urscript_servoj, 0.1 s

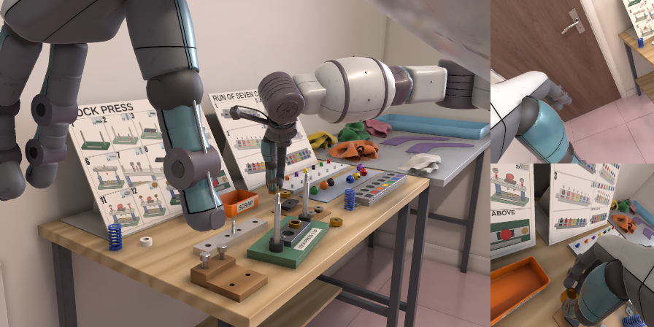R joints 132 48 -98 95 61 -103 116, 832 -353 72, 0 0 -100, 31 -95 0, 17, tips 22 39 153, 34 77 154, 9 77 154. L joints 132 85 -63 123 86 -88 37, 598 428 306, 0 0 -100, -100 0 0, 119, tips 22 14 152, 30 -130 154, 6 -130 154. Torso joints 269. Base. Camera 396 625 387, 45 -86 -24, -88 -47 2
servoj([2.3109, 0.8401, -1.7154, 1.6570, 1.0565, -1.7970, 2.0250]) # right
rq_move(218) # right
set_thumb([0.022, 0.039, 0.153]) # right
set_index([0.034, 0.077, 0.154]) # right
set_middle([0.009, 0.077, 0.154]) # right
servoj([2.3023, 1.4858, -1.0915, 2.1392, 1.4935, -1.5342, 0.6446]) # left
rq_move(0) # left
set_thumb([0.022, 0.014, 0.152]) # left
set_index([0.030, -0.130, 0.154]) # left
set_middle([0.006, -0.130, 0.154]) # left
set_torso([0.269])
set_base([0.000, 0.000, 0.0000])

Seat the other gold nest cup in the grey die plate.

servoj([2.3403, 0.8323, -1.7164, 1.7243, 1.0476, -1.7554, 1.9406]) # right
rq_move(249) # right
set_thumb([0.022, 0.046, 0.151]) # right
set_index([0.033, 0.074, 0.153]) # right
set_middle([0.008, 0.073, 0.154]) # right
servoj([2.3087, 1.4842, -1.0863, 2.1371, 1.4976, -1.5410, 0.6436]) # left
set_torso([0.265])
